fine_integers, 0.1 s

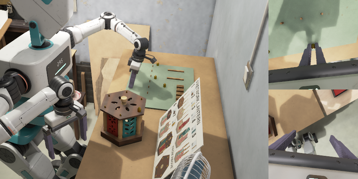R 319 -299 148, 0 0 -100, -50 -87 0, 128. L 378 346 27, -17 -1 -99, 7 -100 0, 15. Base. Camera 735 -1008 948, -20 80 -56, 96 27 4
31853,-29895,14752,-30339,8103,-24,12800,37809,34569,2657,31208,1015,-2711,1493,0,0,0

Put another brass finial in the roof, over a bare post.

31856,-29894,14750,-30339,8102,-27,12800,37888,34360,5057,31213,1030,-2685,0,-1,-2,-2
